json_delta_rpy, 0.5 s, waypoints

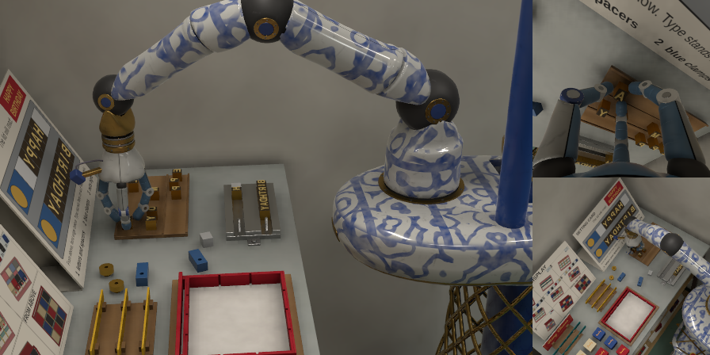R 619 -53 32, 0 0 -100, 3 -100 0, 27, tips 0 -22 147, 18 10 147, -18 11 147. Base. Camera 454 1406 851, -6 -89 -46, -100 8 -2

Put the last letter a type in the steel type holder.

{"arm": {"position": {"x": -0.1, "y": 0.2, "z": 0.3}, "grip": 0.03, "thumb": {"thumb_x": 0.0, "thumb_y": 7.8, "thumb_z": -1.2}, "index": {"index_x": -7.5, "index_y": -4.2, "index_z": -1.3}, "middle": {"middle_x": 6.2, "middle_y": -3.8, "middle_z": -1.4}}}
